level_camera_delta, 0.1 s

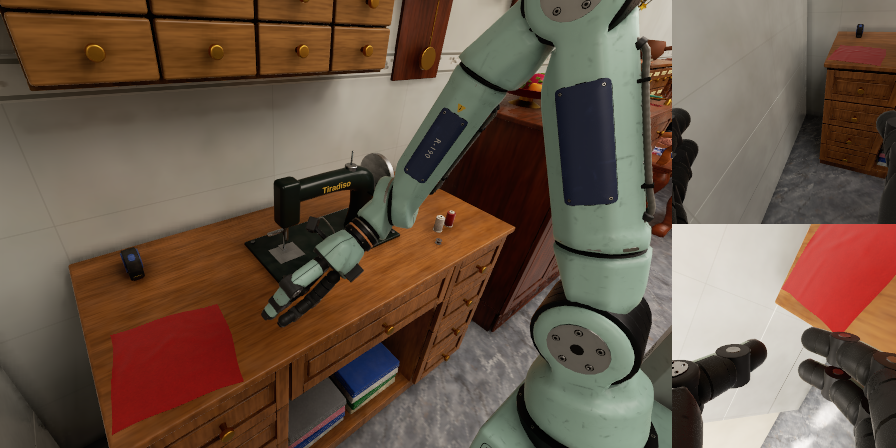R -62 451 417, -70 57 -43, 20 74 64, 28, tips 0 -26 176, 15 24 178, -15 24 178. L 150 426 -218, -82 31 48, 51 1 86, 152, tips 0 92 177, 15 -91 178, -15 -91 178. Camera 1385, 4 54 84, 100 -8 0

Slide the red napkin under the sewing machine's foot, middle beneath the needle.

R485512499496515490501t500499500i500501500m500501500 L500500500
